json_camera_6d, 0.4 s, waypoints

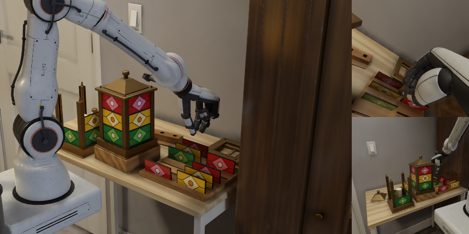R 68 36 1782, 6 89 45, 67 -37 65, 9, tips 22 51 177, 34 82 178, 9 82 178, -14 57 94, -30 55 85. Base. Camera 850, 1 -93 -38
{"arm": {"position": [0.068, 0.036, 1.782], "rotation": [-0.740, -0.260, 0.620, 0.670, -0.367, 0.645], "gripper": 0.009, "thumb": [0.022, 0.051, 0.177], "index": [0.034, 0.082, 0.178], "middle": [0.009, 0.082, 0.178], "ring": [-0.014, 0.057, 0.094], "little": [-0.030, 0.055, 0.085]}, "base": [0.000, 0.000, 0.000]}

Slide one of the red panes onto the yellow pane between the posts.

{"arm": {"position": [0.080, 0.126, 1.709], "rotation": [-0.783, -0.245, 0.572, 0.622, -0.351, 0.700], "gripper": 0.009, "thumb": [0.022, 0.051, 0.177], "index": [0.034, 0.082, 0.178], "middle": [0.009, 0.082, 0.178], "ring": [-0.014, 0.057, 0.094], "little": [-0.030, 0.055, 0.085]}, "base": [0.000, 0.000, 0.000]}
